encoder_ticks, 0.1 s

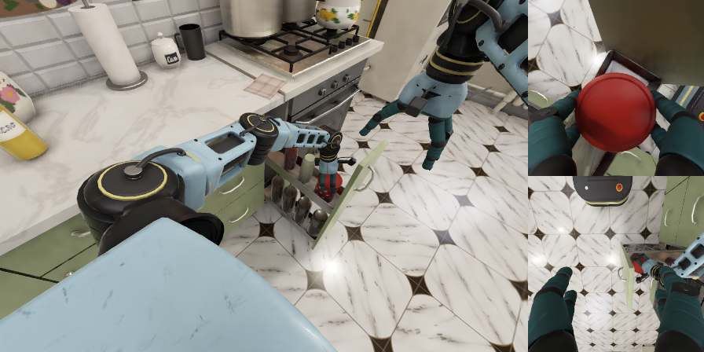R joints 109 -20 -88 29 -78 103 141, 515 95 954, 0 0 -100, 0 100 0, 112, tips 19 -66 131, 19 66 131, -19 66 131, -19 -66 131. L joints 71 24 -99 38 -74 55 -142, 620 230 590, 13 -23 -96, -86 -50 0, 84, tips 19 50 131, 19 -51 132, -19 -47 131, -19 46 131. Torso joints 533. Camera 104 57 1226, 42 46 -78, 74 -68 0
3283,1820,1050,2377,1162,3221,3649,112,19,-66,131,19,66,131,-19,66,131,-19,-66,131,2851,2326,917,2485,1201,2673,438,84,19,50,131,19,-51,132,-19,-47,131,-19,46,131,533

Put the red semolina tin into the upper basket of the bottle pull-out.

3283,1818,1050,2372,1162,3222,3646,112,19,-66,131,19,66,131,-19,66,131,-19,-66,131,2855,2331,914,2497,1197,2673,446,69,17,25,131,21,-13,129,-17,-6,124,-17,6,124,532
